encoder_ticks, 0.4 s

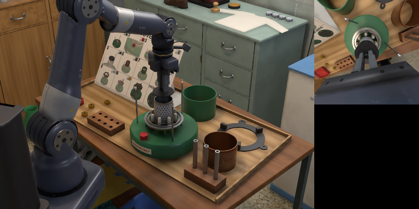R joints 27 27 84 0 69 8, 455 -200 229, 0 0 -100, -57 -82 0, 15. Torso joints 505. Base. Camera -803 -616 946, 81 28 -51, 32 -95 -2
2354,2354,3000,2048,2837,2134,15,505,0,0,2048

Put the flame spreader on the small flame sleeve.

2354,2362,3007,2048,2822,2135,0,505,0,0,2048
